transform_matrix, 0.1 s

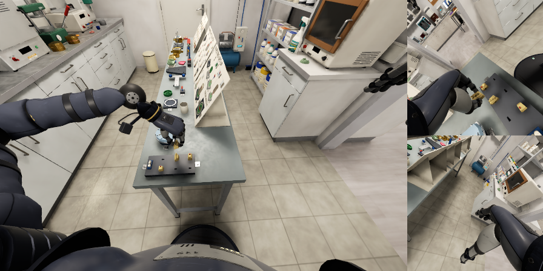R 416 -375 348, 0 0 -100, 100 0 0, 96, tips 15 -12 123, 21 106 124, 4 106 125, -13 107 122, -28 104 102. L 429 146 104, 1 0 -100, 2 100 0, 5, tips 15 -32 124, 16 -61 126, 7 -44 64, -10 -41 57, -22 -41 52. Base. Head 6 50. Camera 126 8 529, 64 7 -77, 10 -99 0
right matrix: 0.000 1.000 0.001 0.416 1.000 0.000 0.001 -0.375 0.001 0.001 -1.000 0.348; gripper: 0.096; thumb: 0.015 -0.012 0.123; index: 0.021 0.106 0.124; middle: 0.004 0.106 0.125; ring: -0.013 0.107 0.122; little: -0.028 0.104 0.102
left matrix: -1.000 0.024 0.006 0.429 0.024 1.000 0.002 0.146 -0.006 0.002 -1.000 0.104; gripper: 0.005; thumb: 0.015 -0.032 0.124; index: 0.016 -0.061 0.126; middle: 0.007 -0.044 0.064; ring: -0.010 -0.041 0.057; little: -0.022 -0.041 0.052
base: 0.000 0.000 0.000
head: 0.105 0.872

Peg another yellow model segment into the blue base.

right matrix: -0.001 1.000 0.001 0.416 1.000 0.001 0.001 -0.375 0.001 0.001 -1.000 0.348
left matrix: -0.982 0.189 -0.003 0.475 0.189 0.982 0.001 0.195 0.003 0.000 -1.000 0.105; gripper: 0.000; thumb: 0.016 -0.044 0.121; index: 0.018 -0.049 0.122; middle: 0.007 -0.045 0.063; ring: -0.010 -0.042 0.056; little: -0.021 -0.041 0.052
head: 0.102 0.869
